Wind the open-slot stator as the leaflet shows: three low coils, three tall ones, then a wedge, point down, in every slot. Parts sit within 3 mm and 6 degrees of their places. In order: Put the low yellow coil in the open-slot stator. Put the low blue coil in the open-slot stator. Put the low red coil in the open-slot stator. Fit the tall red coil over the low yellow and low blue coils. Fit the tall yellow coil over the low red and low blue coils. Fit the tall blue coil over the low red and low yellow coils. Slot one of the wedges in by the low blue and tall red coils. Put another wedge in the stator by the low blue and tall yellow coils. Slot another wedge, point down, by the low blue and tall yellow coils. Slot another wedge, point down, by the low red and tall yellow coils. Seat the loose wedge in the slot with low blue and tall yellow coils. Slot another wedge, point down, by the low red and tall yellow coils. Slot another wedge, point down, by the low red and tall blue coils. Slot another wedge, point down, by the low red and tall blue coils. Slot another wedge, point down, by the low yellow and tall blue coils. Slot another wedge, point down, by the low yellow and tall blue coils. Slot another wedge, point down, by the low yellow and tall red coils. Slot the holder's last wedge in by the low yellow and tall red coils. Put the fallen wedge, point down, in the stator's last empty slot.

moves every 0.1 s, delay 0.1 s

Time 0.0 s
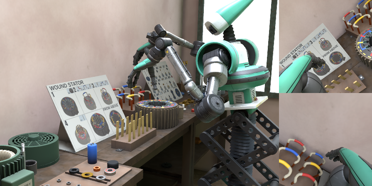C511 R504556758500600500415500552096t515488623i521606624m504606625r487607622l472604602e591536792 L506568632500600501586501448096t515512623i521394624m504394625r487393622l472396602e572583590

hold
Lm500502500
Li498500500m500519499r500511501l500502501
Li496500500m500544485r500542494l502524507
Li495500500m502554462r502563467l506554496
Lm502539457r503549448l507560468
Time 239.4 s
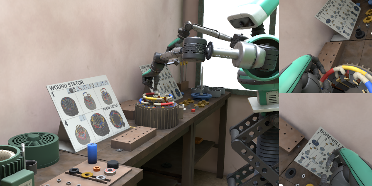C511 R554551798511599494412512545012t518528607i517567607m507543574r490540565l478539559e652523786 L517586704497600507541507409007t517469606i518437607m506457574r491460564l479461558e556525600

L483495452485496492500r499500502e502491489
L481496448484496492500r499500501e502492490
L481496446483496491500e502493493
L482497446483496491500m500500501e502494495
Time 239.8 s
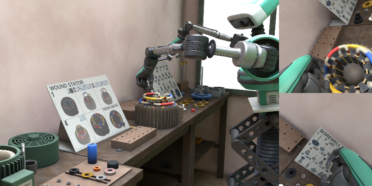C511 R554551798511599494412512545012t518528607i517567607m507543574r490540565l478539559e652523786 L511584683508599486546484413007t517469606i518437607m506457574r490460566l479461559e557522596

L481496447483496491500e501495500
L482498450484496491500e500496504
L484499454486496492500
L488501465489497494500
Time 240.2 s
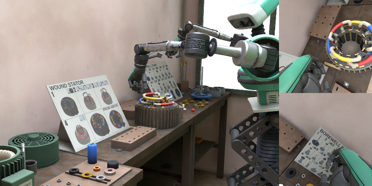C511 R554551798511599494412512545012t518528607i517567607m507543574r490540565l478539559e652523786 L504583661522592466547460421007t517469606i518437607m506457574r490460566l479461559e557521594

L492506477492498496500
L496516489495499498500
L499524496
L500520499
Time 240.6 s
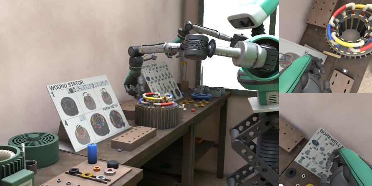C511 R554551798511599494412512545012t518528607i517567607m507543574r490540565l478539559e652523786 L501587652528587458547450427007t517469606i518437607m506457574r490460566l479461559e557522596

L500510500
L500503500
hold
hold
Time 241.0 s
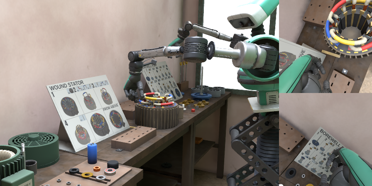C511 R554551798511599494412512545012t518528607i517567607m507543574r490540565l478539559e652523786 L501591652527587458547450427007t517469606i518437607m506457574r490460566l479461559e556525596

hold
Lt504498501i499497503m500500501
Lt524487502i498478510m499499514r500501504l500500501
Lt542470495i501448507m498470545r499491534l500500514
Lt542454482i506437494m497418543r495450554l492477540
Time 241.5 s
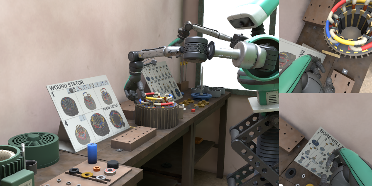C511 R554551798511599494412512545012t518528607i517567607m507543574r490540565l478539559e652523786 L501591653527587458547450427008t533462609i516422616m506457585r490461570l479462561e556525596

Lt521447471i508447479m499400512r493405531l482435536
Lt498456471i508472482m500428484r494407494l481424511
Lt486473481i505489489m501471483l488442484
Lt493490492i503499498m501494495l498480488
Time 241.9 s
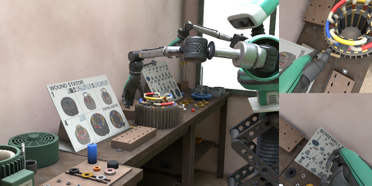C511 R554551798511599494412512545012t518528607i517567607m507543574r490540565l478539559e652523786 L501591653527587458547450427031t564403578i525358599m504355610r483364606l460392598e556525596

Lt496501504i502508508m500525515r500506505l500494495
Lt494511513i502518515m500580513r503554522l502517511
Lt486518517i503518513m501602472r506597498l511561511
Lt479519514i501521511m501573444r507589454l517580478
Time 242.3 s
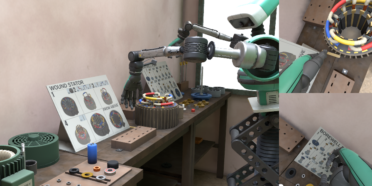C511 R554551798511599494412512545012t518528607i517567607m507543574r490540565l478539559e652523786 L501591653527587458547450427000t553404584i528374614m504412626r486394620l461393597e556525596

Lt482513507m501526451r499546443l513556453
Lt489506502i500507502l508518457
Lt497503501m500500493r501499487
Lt500502501m500499495r501499494
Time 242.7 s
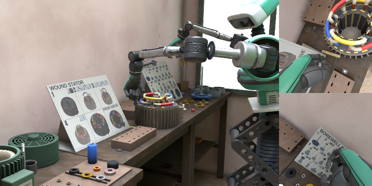C511 R554551798511599494412512545012t518528607i517567607m507543574r490540565l478539559e652523786 L501591653527587458547450427000t533420594i529390621m505461568r489463563l477463557e556525596

L500502500r501500498
L499506501501501499500t500501500m500499498r500500499
L498515503503502498500r500500499
L497526505506503496500
